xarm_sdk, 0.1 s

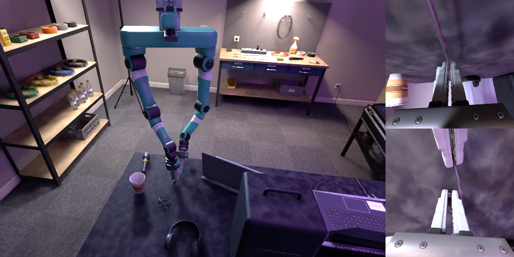R 299 0 24, 13 8 -99, 60 79 14, 8. L 240 40 31, 72 -19 -66, 26 97 0, 4. Base. Camera 1301 -33 1097, -82 11 -56, 12 99 3
right.set_servo_cartesian([298.5, -0.2, 24.5, 171.7, 3.1, 142.5])
right.set_gripper_position(85)
left.set_servo_cartesian([239.5, 40.3, 31.0, 180.0, 48.5, 165.1])
left.set_gripper_position(42)
base.move(0.0, 0.0, 0.0)

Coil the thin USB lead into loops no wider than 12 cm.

right.set_servo_cartesian([299.2, -0.7, 24.3, 171.1, -2.3, 108.5])
right.set_gripper_position(0)
left.set_servo_cartesian([252.0, 35.5, 30.3, 180.1, 49.3, 165.1])
left.set_gripper_position(5)
base.move(0.0, 0.2, 0.0)
